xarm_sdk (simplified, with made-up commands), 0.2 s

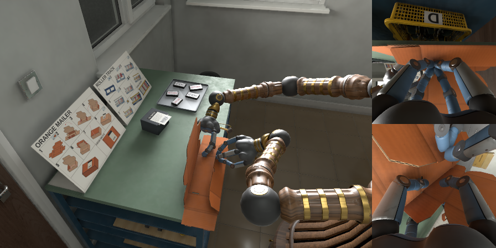R 770 -96 858, 13 82 -56, 67 35 66, 44, tips 0 -32 178, 32 0 178, 0 32 179, -33 0 179. L 665 -74 874, 82 2 -58, -43 69 -58, 8, tips 0 13 178, 11 0 178, -1 -14 180, -13 -2 180. Base. Camera 616 713 1783, 20 -72 -67, -97 -25 -2
right.set_servo_cartesian([770.2, -96.3, 857.8, 130.5, -30.4, 148.0])
right.set_gripper_position(193)
right.move_thumb(0.0, -31.7, 178.0)
right.move_index(32.5, -0.5, 178.5)
right.move_middle(-0.2, 32.3, 178.6)
right.move_ring(-32.6, -0.2, 178.6)
left.set_servo_cartesian([664.9, -74.4, 874.1, -134.9, 35.1, -118.2])
left.set_gripper_position(33)
left.move_thumb(0.0, 13.1, 177.7)
left.move_index(11.4, 0.1, 178.4)
left.move_middle(-1.3, -14.1, 179.7)
left.move_ring(-13.4, -1.6, 180.5)
base.move(0.0, 0.0, 0.0)

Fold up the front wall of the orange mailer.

right.set_servo_cartesian([767.5, -95.7, 850.0, 130.7, -30.6, 148.0])
right.set_gripper_position(266)
right.move_thumb(0.0, -51.3, 183.7)
right.move_index(33.2, -0.4, 178.2)
right.move_middle(2.0, 28.7, 177.1)
right.move_ring(-32.4, 0.5, 178.7)
left.set_servo_cartesian([668.9, -73.3, 872.1, -134.7, 35.2, -118.0])
left.set_gripper_position(39)
left.move_thumb(0.0, 18.2, 178.7)
left.move_index(9.9, -0.4, 179.4)
left.move_middle(-1.2, -9.9, 179.1)
left.move_ring(-8.8, -1.4, 179.4)
